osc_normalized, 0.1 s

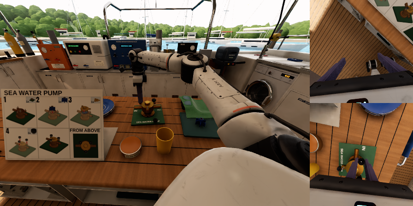R 589 -408 108, 0 0 -100, 72 -69 0, 25. L 469 260 160, 0 0 -100, 0 -100 0, 128. Base. Head -46 33. Camera 132 -64 446, 58 -61 -54, -72 -69 0

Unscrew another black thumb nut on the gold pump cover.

[0.000, 0.000, 0.000, 0.000, 0.000, 0.323, 1.00, 0.000, 0.000, 0.000, 0.000, 0.000, 0.000, -1.00, 0.000, 0.000, 0.000, 0.000, 0.000]
